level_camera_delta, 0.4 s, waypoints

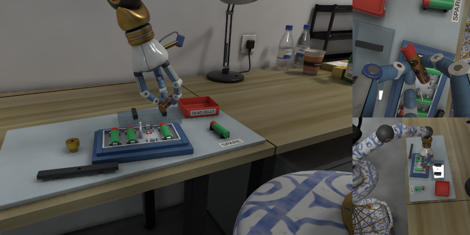R -26 218 590, 32 94 8, 1 8 -100, 10, tips 0 -9 144, 20 12 146, -6 1 143. Base. Camera 326, 0 41 91, 100 -1 0

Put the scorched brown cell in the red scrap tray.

R537511553522587517490t500516490i476483485m520493486 B500500500
